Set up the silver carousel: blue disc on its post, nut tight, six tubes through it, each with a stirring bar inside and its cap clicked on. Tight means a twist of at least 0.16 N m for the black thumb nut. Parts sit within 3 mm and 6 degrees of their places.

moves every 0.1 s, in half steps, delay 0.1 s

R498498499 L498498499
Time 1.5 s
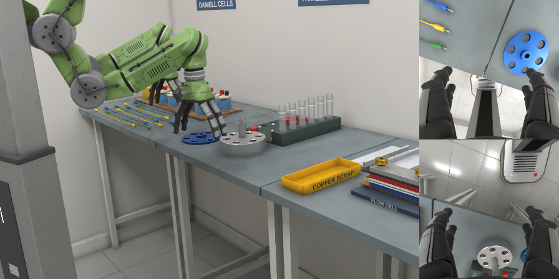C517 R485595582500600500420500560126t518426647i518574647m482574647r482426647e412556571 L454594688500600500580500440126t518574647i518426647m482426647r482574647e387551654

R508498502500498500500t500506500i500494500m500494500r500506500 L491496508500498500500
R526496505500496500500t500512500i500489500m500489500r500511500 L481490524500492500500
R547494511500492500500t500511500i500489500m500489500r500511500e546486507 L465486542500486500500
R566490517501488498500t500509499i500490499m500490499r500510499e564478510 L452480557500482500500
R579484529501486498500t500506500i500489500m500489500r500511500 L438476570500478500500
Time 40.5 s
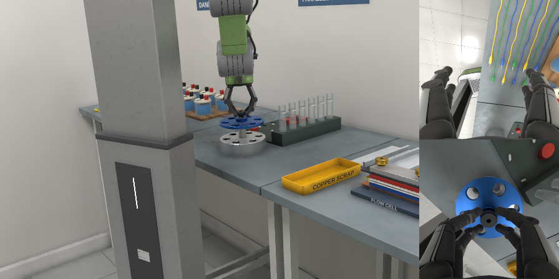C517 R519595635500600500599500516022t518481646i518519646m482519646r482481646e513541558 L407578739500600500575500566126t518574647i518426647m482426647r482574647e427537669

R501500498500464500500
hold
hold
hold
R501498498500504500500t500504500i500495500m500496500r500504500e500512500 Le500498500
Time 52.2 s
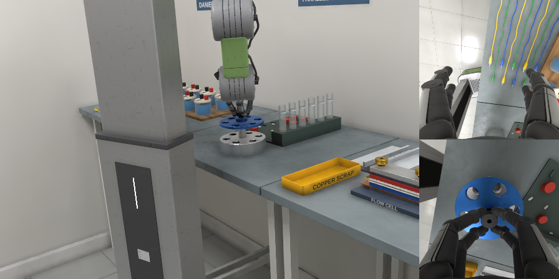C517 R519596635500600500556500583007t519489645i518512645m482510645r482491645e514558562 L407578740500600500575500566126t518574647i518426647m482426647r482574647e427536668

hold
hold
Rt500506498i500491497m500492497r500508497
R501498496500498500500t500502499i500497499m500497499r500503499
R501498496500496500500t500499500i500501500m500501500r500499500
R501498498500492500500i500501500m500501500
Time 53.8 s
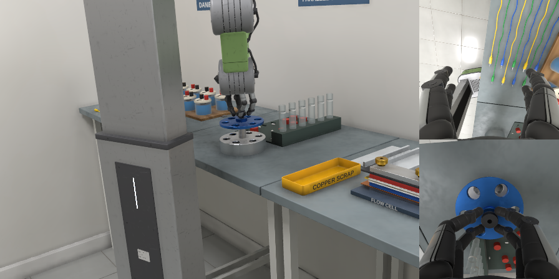C517 R519596635500600500431500573020t518482646i518518646m482517646r482483645e513552560 L407578739500600500575500566126t518574647i518426647m482426647r482574647e427536668

R501500498500386500500m500501501
R501500498500388500500i500501500
R501498498500388500500m500501500e499492496
R499498498500386500500e501500498
R501500498502386501500e501504498
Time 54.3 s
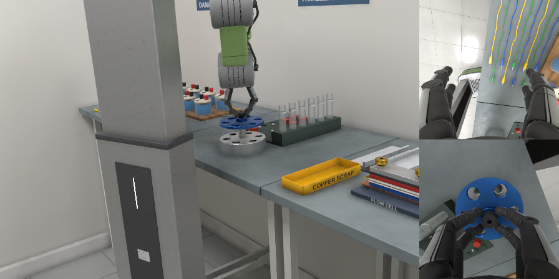C517 R519596635500600500402500478021t518481647i518519647m482519647r482482646e513549559 L407578740500600500575500566126t518574647i518426647m482426647r482574647e427536668

R501500498502388501500
R501500496500386500500r500499500e501498498
R501498496501386498500e501506502 Le500500500
R501498498501388498500
R501498498500388500500
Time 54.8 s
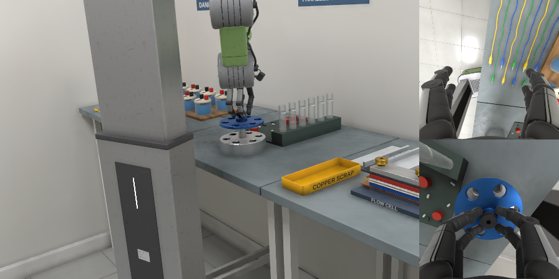C517 R519596635500600500469500405022t518481647i518519646m482519647r482481646e513549559 L407578739500600500575500566126t518574647i518426647m482426647r482574647e427536668

R499500498500386500500
R501500498500386500500
R501500498500388500500
R501500498500388500500
R501500498502386501500
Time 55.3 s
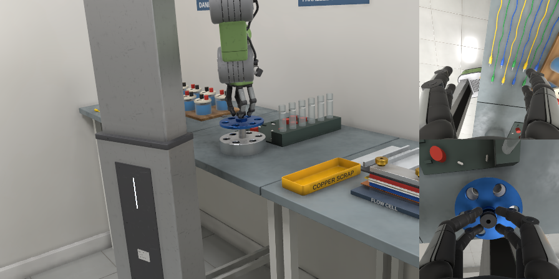C517 R519596635500600500566500425022t518481647i518519646m482519647r482481646e513544559 L407578739500600500575500566126t518574647i518426647m482426647r482574647e427536668

R501498498502386501500
R501498498500386500500
R501500498500390500500
R501500498500410500500
R501500498500434500500
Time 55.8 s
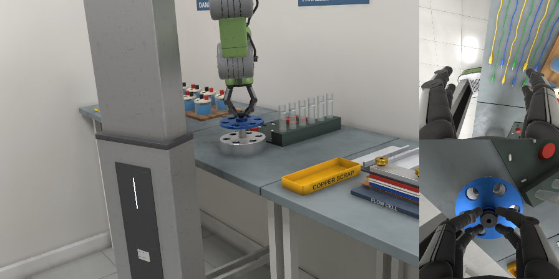C517 R519596635500600500599500516022t518481647i518519646m482519647r482481646e513543558 L407578739500600500575500566126t518574647i518426647m482426647r482574647e427536668

R501500498500464500500
hold
hold
R501498498500504500500t500503500i500498500m500497500r500502500e500512500 Le500498500
R501498498500508500500t500505500i500495500m500495500r500504500e500516500 Le500496500
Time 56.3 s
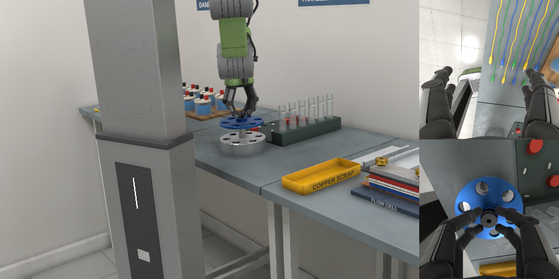C517 R519596635500600500593500537021t518481647i518519646m482519647r482481646e513543559 L407578740500600500575500566126t518574647i518426647m482426647r482574647e427536668

R501500498500510500500t500505500m500495500r500504500
R499500498500512500500t500504500i500495500m500495500r500504500
R501500498500528500500t500502500i500499500m500499500r500501500
R501500498500550500500t500505498i500495498m500495498r500505498
R501500496500578500500i500494497m500494497r500505498
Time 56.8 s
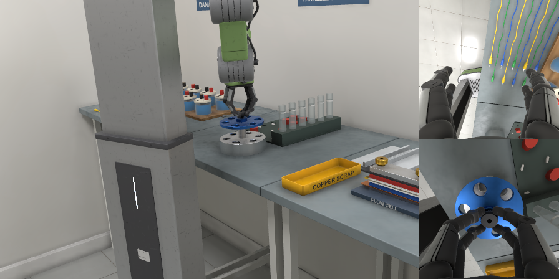C517 R519596635500600500598500520012t518486647i518514647m482514647r482486646e513546559 L407578739500600500575500566126t518574647i518426647m482426647r482574647e427536668

R501500496500600500500m500494497r500505498
R501498496500610500500t500505498i500494498m500494498r500504499
R501498496500610500500t500506498i500493498m500494498r500506498
R501498498500612500500t500507497i500492497m500493497r500507497
R501498498500612500500t500508496i500491496m500492496r500509496
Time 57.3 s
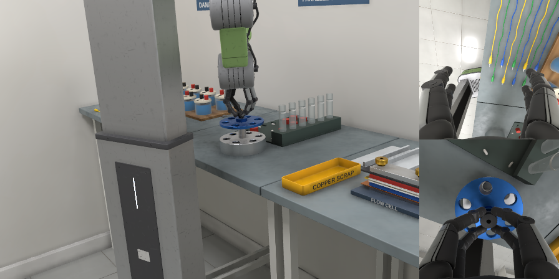C517 R519596635500600500576500435007t519488646i518511645m482510645r482488645e513551560 L407578740500600500575500566126t518574647i518426647m482426647r482574647e427536668

R501498498501612498500t500508496i500490496m500490496r500510496
R501498498501612498500m500491496
R501498498500612500500t499508497i500489496m500489496r500511496
R501498496500612500500
R501498496500612500500t499508497i500489495e499506502
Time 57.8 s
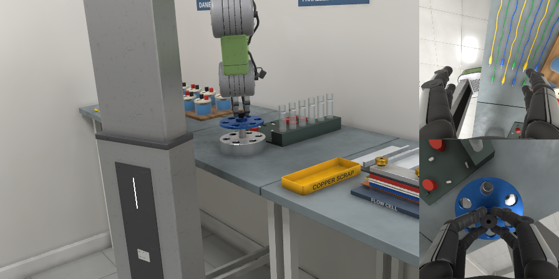C517 R519596635500600500483500401004t519489646i518510645m482510645r482489645e514557561 L407578740500600500575500566126t518574647i518426647m482426647r482574647e427536668

R501498498500612500500
R501498496500612500500e500500500
R501498496500612500500i500490496m500490496r500510496e500498500
R501500496500612500500t500507497i500491496m500491496r500509496e500496500
R501500496500612500500i500492496r500508496e500498500
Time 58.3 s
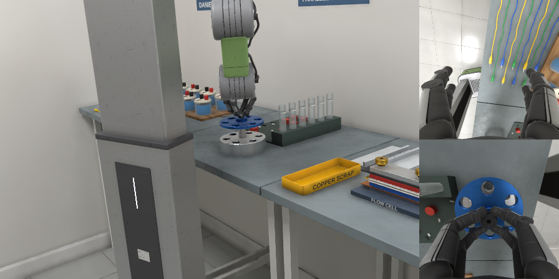C517 R519596635500600500407500463004t519490646i518510645m482510645r482490645e514557561 L407578740500600500575500566126t518574647i518426647m482426647r482574647e427535668

R501498496500612500500t499506498i500492497m500492497r500507497
R501498496500612500500e500502500
R501500496502612501500e499498498
R501500496502612501500t500505498i500493497m500493497r500506498e499496498
R501498496500612500500t500504498i500494497m500495498r500505498e498498499
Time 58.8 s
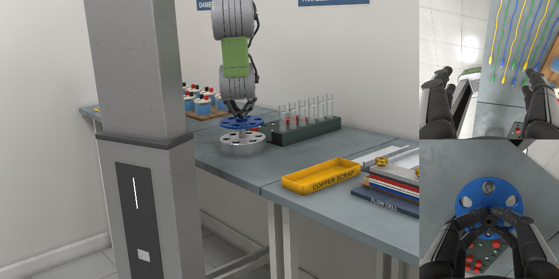C517 R519596635500600500420500559005t519490646i518511646m482510646r482489645e514557561 L407578740500600500575500566126t518574647i518426647m482426647r482574647e427535668

R501500496499612502500t500503499i500495498m500496498r500503499e500498500 Le499508502
R501500496500612500500t499502499i500496498
R501500496500612500500t499503499i500495498e500502500
R501500496500612500500m500494498r500504499e501498498
R501500496502608501500t500505498i500492497m500492498r500506498
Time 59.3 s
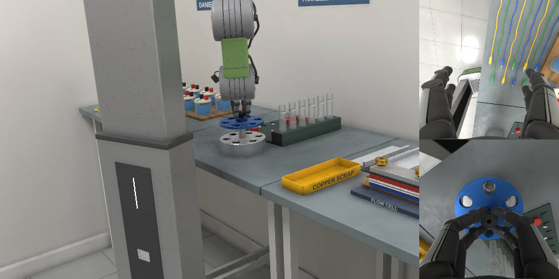C517 R519596635500600500508500600006t519489646i518511646m482511646r482489645e514557562 L407578740500600500575500566126t518574647i518426647m482426647r482574647e427536668

R501500496502590501500
R501500496500568500500
R501500496500538500500t499503499i501495498m501496498r501503499
Rt499502499i501496499e498492499
Rt499501499i501498499m501498499r501501499
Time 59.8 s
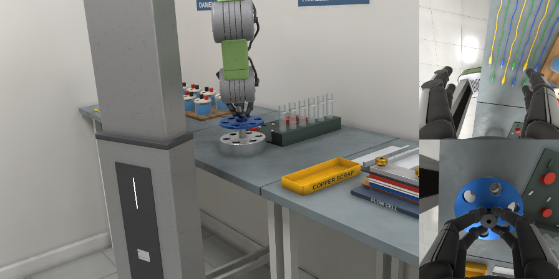C517 R519596635500600500564499576006t519489646i518511646m482510646r482489646e514559562 L407578740500600500575500566126t518574647i518426647m482426647r482574647e427536668

Ri501497499m501498499r501501499
Ri501497499
Rt500501500i500499500m500499500r500501500
R501498496500498500500t500500501i500501500m500501500r500500501
R501498496500496500500t500499500r500499500
R501500496500492500500t500498500i500502500m500502500r500498500
R501500496500476500500t500497500i500503500m500503500r500497500
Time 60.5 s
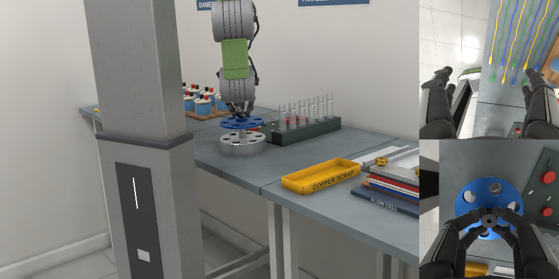C517 R519596635500600500563500578009t519488646i518513646m482512646r482488646e514559562 L407578740500600500575500566126t518574647i518426647m482426647r482574647e427536668

R501500496500456500500t500494500i500506500m500506500r500494500
R501500496500428500500t499493500i500506500m500507500r500494500
R501498498500402500500t499496500i500506501m500504501r500496501
R501500498500390500500t500499500i500502501
R501500498500388500500
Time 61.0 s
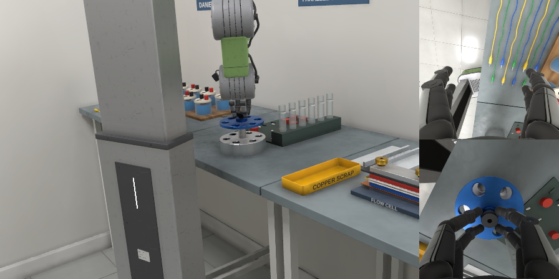C517 R519596635500600500507500600023t518481646i518520647m482519646r482481646e514556561 L407578739500600500575500566126t518574647i518426647m482426647r482574647e427536668

R501500498500386500500i500499500
R499498498500386500500
R499498498500388500500
R501498498500388500500
R501500498500386500500
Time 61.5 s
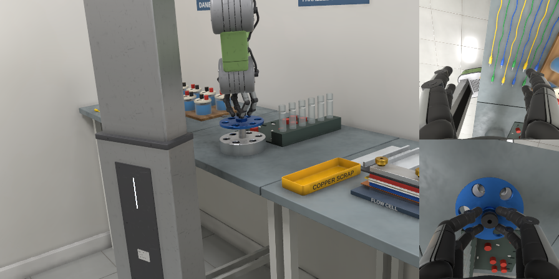C517 R519596634500600500418500557023t519481646i518520647m482519647r482481647e513551560 L407578739500600500575500566126t518574647i518426647m482426647r482574647e427536668

R501500498500386500500
R501500498500388500500e501498498
R501500498500388500500
R501500498500386500500e500502500
R501498498500386500500e499504498
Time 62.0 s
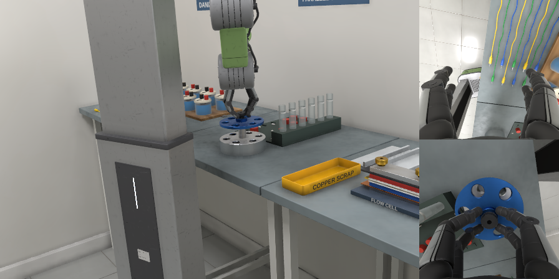C517 R519596635500600500405500468023t519481646i518520647m482519647r482481647e513549559 L407578739500600500575500566126t518574647i518426647m482426647r482574647e427537668

R501498498502386501500e501502498
R501498498500388500500e501498498
R501500498500386500500e500502500
R501500498500386500500e500500500
R499500498500386500500e501500498
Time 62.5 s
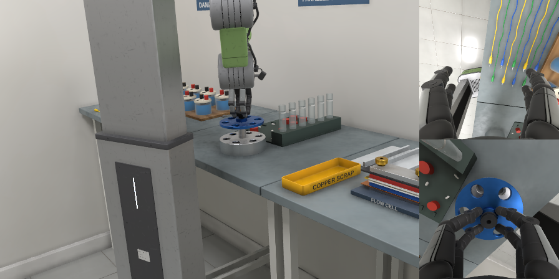C517 R519596635500600500489500401023t519481646i518520647m482519647r482481647e513550560 L407578739500600500575500566126t518574647i518426647m482426647r482574647e427537668

R499500498500386500500e501502498
R501500498500386500500e501500498
R501498498502388501500e501498498
R501500498502388501500e501502498
R501500496500386500500
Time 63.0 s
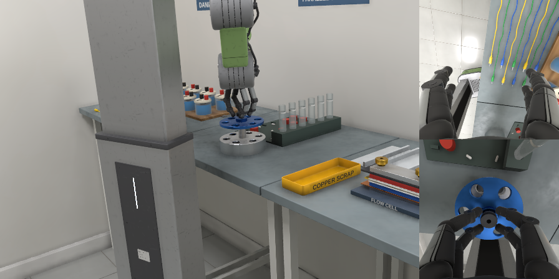C517 R519596635500600500580500440023t519481646i518520647m482519647r482481647e513550559 L407578740500600500575500566126t518574647i518426647m482426647r482574647e427537668

R501498498500386500500
R501500498500390500500e501484496
R501500498500410500500e501500498 Le500498500
R501498498500434500500
R501500498500464500500
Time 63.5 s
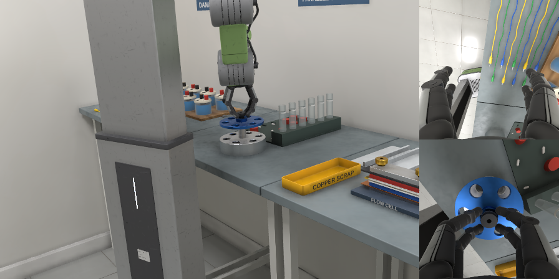C517 R519596635500600500596500528023t519481646i518520647m482519647r482481647e513547559 L407578740500600500575500566126t518574647i518426647m482426647r482574647e427536668

hold
hold
hold
R501498498502504501500t500505500i500494500m500494500r500505500
R501498498502508501500
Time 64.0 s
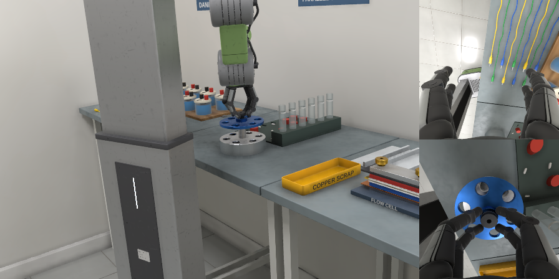C517 R519596635500600500593500537022t519481646i518519647m482519647r482481647e513547559 L407578739500600500575500566126t518574647i518426647m482426647r482574647e427536668

R501500498500510500500t500505500i500494500m500494500r500505500
R501500496500512500500i500496499m500496499r500504499
R501500496500528500500t500505498i500491497m500492497r500508497
R501500498500550500500t500505498m500492497r500508497
R501500498500578500500i500494497m500495498r500505498
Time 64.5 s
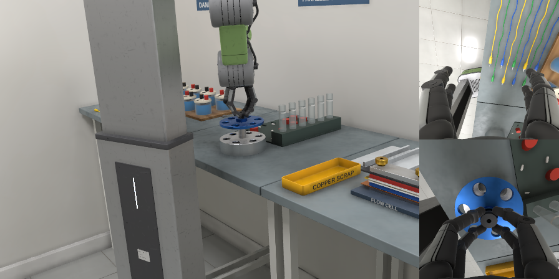C517 R519596635500600500598500520009t519487646i518513646m482511646r482488646e513548559 L407578740500600500575500566126t518574647i518426647m482426647r482574647e427536668

R499498496500600500500t500505498i500493497m500494498r500506498
R499498498500610500500t500506498i500492497m500493497r500507497
R501498498500612500500t499507497i500490496m500492496r500509496
R501498498500612500500i500489495m500490495r500510495
R501498498500612500500t500508496i500488494m500489495r500511495
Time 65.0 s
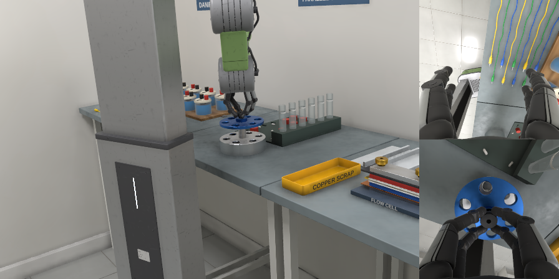C517 R519596635500600500575500434007t519488646i518511646m482510645r482489645e513554560 L407578740500600500575500566126t518574647i518426647m482426647r482574647e427536668

R501498498500612500500i500488495
R501498498500612500500t500509496i500488495m500489495r500512495
R501498498500612500500e501508504
R501498498500612500500
R503498497500612500500e500500500
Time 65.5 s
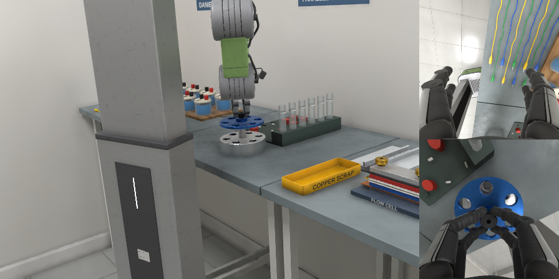C517 R519597635500600500482500402006t519489645i518511646m482509645r482490645e514558561 L407578740500600500575500566126t518574647i518426647m482426647r482574647e427536668

R503498497500612500500e501494498
R501498496500612500500e501494498
R501498496500612500500
R503498497500612500500e500502500
R503498497500612500500e501496498
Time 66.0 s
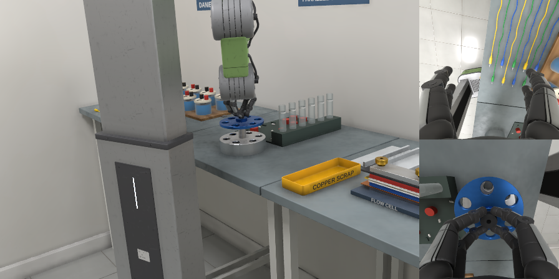C517 R519597635500600500407500464006t519489645i518511646m482509645r482490645e514558562 L407578740500600500575500566126t518574647i518426647m482426647r482574647e427536668

R501498496500612500500e499496498
R501498496500614500500e500500500
R502498494500614500500e500502500
R502498494500610500500e499500498
R501498496502598501500e499496498
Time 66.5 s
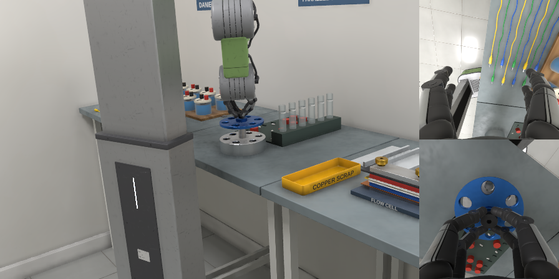C517 R519597635500600500420500561005t519489645i518511646m482511646r482491645e514558562 L407578740500600500575500566126t518574647i518426647m482426647r482574647e427536668

R499498496502584501500i500487495m500487495
R499498496500572500500
R499498496500560500500
R499498496500536500500
Rt499506498i500490495m500489495r500508496
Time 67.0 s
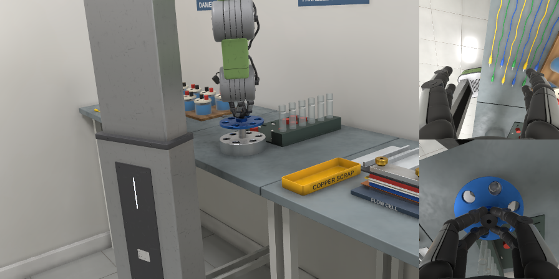C517 R519597635500600500475500597002t519490645i518508645m482509645r482493644e514559562 L407578740500600500575500566126t518574647i518426647m482426647r482574647e427536668

Rt499505498i500492496m500490496r500507497
R501500496500500500500
Ri500493497
hold
hold
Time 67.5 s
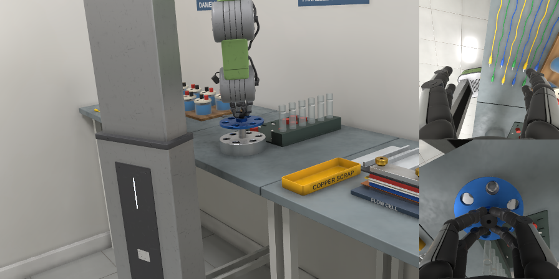C517 R519597635500600500476500597003t519490645i518508645m482509646r482492645e514559562 L407578740500600500575500566126t518574647i518426647m482426647r482574647e427536668

hold
R499498496500504500500t500506497i500492496m500489495
R499498496500506500500t500507497i500490495m500488494r500509496
R499498496500508500500
Rt499507497e499494496
R499496496502508501500
R499496496502510501500
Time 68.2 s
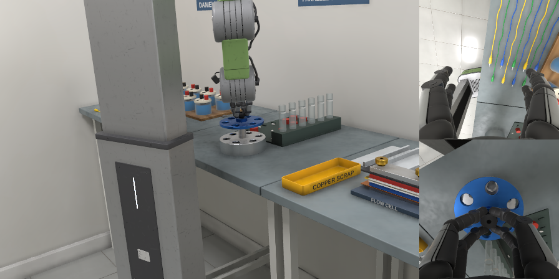C517 R519597635501600500479500598002t519490645i518508645m482510645r482493644e514558562 L407578740500600500575500566126t518574647i518426647m482426647r482574647e427536668

R499496496500510500500
R499496496500508500500
hold
hold
R499496496500504500500
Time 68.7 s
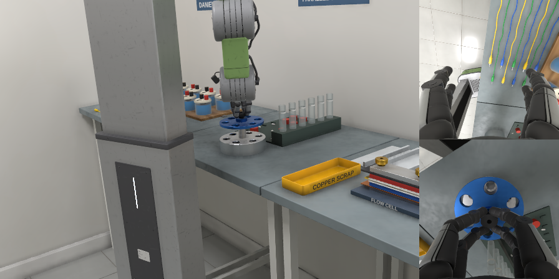C517 R519597635501600500483500599002t519490645i518508645m482510646r482494644e514559562 L407578740500600500575500566126t518574647i518426647m482426647r482574647e427536668

hold
hold
R499500496500500500500
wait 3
R499496496t500505498i500494498m500491497r500504498
R499494496502504501500t500501500i500499500m500498500r500501500
Rt500499500i500501500m500501500r500499500
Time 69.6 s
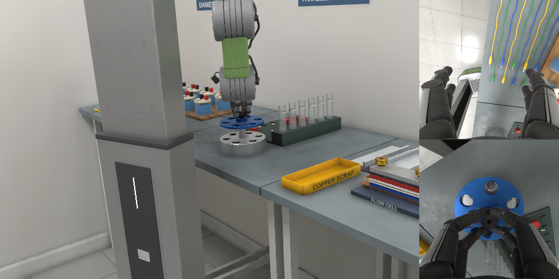C517 R519597635501600500482500598003t519490645i518508645m482511646r482493644e514559562 L407578740500600500575500566126t518574647i518426647m482426647r482574647e427536668

R499496496500500500500t500498500i500501500r500499500e499490498 Le500502500
Ri500502499m500501499r500498499e500490500
R499496498500500500500t500497499i500502499m500501499r500497499
R499482498t500492501i500510500m500507500r500488501
R499466498t500486501i500519500m500516500r500479501
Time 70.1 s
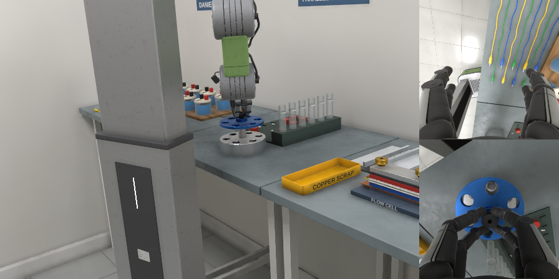C517 R519596634501600500482500598009t519486645i518511645m482514646r482491644e514557561 L407578740500600500575500566126t518574647i518426647m482426647r482574647e427536668

R501450498t500487501i500521500m500517500r500477501
R501444496500500500500i500512501m500510501r500488501
R501444498i500503501m500503501r500497501
R501454498
R501474498i500498500m500499500
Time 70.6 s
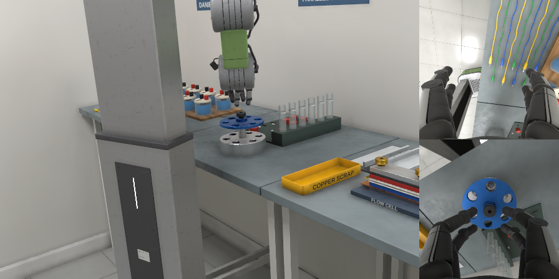C517 R519583635501600500482500598043t519472646i518531646m482530647r482470646e514548563 L407578739500600500575500566126t518574647i518426647m482426647r482574647e427536668

Rr500501500
hold
hold
hold
R506498514500504500500 L516498501500496500500t500497500i500503500m500503500r500497500
R513496535500510500500 L538498507500490500500t500492500i500509500m500509500r500491500
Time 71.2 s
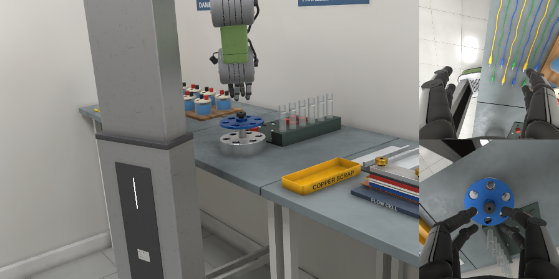C517 R519581635501600500482500598042t519472646i518530646m482529647r482471647e514546564 L407578740500600500575500567126t518574647i518426647m482426647r482574647e427536668

R525494557500518500500 L559498511500484500500t500488500i500512500m500512500r500488500
R541494573500522500500 L578500513500478500500t500490500i500511500m500511500r500489500
R562492579502526501500 L597500510500474500500t500492500i500511500m500511500r500489500
R581490578502530501500 L607500506500472500500t500494500i500511500m500511500r500489500
R591490565502530499500 L607498498500472500500t500495500i500511500m500511500r500489500
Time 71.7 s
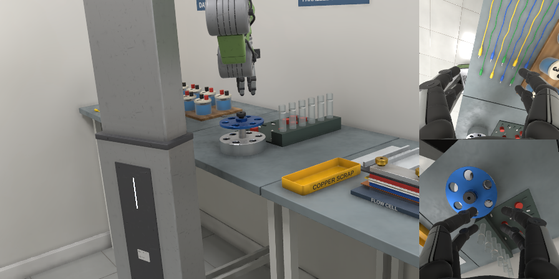C517 R527580650500600499498501600042t519472646i518529646m482529647r482471647e515545580 L424578742500600499563501578102t518560647i518441647m482441647r482558647e432538669

R599492546502530499500 L603498491501472498500t500494500i500511500m500511500r500489500
R609494528502530499500 L603496483501472498500t500493500i500511500m500511500r500489500
R615494513502532499500 L605498477501472498500t500492500i500511500m500511500r500489500
R614494496502530499500 L602498472501472498500t500491500i500511500m500511500r500489500
R611494483501530498500 L599498467500472500500t500491500i500505500m500505500r500495500
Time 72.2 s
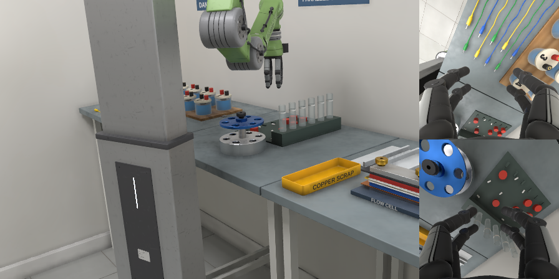C517 R557578662499600499528501596042t519472646i518529646m482529647r482471647e525543599 L454578740500600500539500592071t518548647i518460647m482460647r482540647e441541668

R612496466501530498500 L598498458500472500500t500491500i500504500m500504500r500496500
R612498454501532498500 L598500450501470498500t500491500
R607498440501532498500 L596500443501470498500t500492499i500516497m500516497r500484497
R600498429501532498500 L593498438499470498500t500499500i500501500m500501500r500499500
R589496424501530498500 L584498435499472498500t500499500
